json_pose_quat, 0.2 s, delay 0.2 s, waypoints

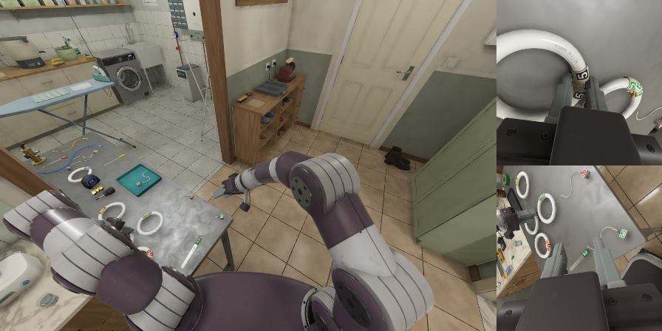R 416 141 212, 9 69 -71, 48 -66 -58, 37. L 314 572 19, 33 -10 -94, 88 -32 35, 21. Base. Camera 23 8 781, 70 4 -71, 6 -100 0
{"right": {"position": [0.416, 0.141, 0.212], "rotation": [0.353, -0.901, -0.213, -0.135], "gripper": 0.037}, "left": {"position": [0.314, 0.572, 0.019], "rotation": [0.139, 0.805, 0.567, 0.109], "gripper": 0.021}, "base": [0.000, 0.000, 0.000]}

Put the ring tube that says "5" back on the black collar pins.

{"right": {"position": [0.417, 0.142, 0.211]}, "left": {"gripper": 0.033}, "base": [0.000, 0.000, -0.001]}
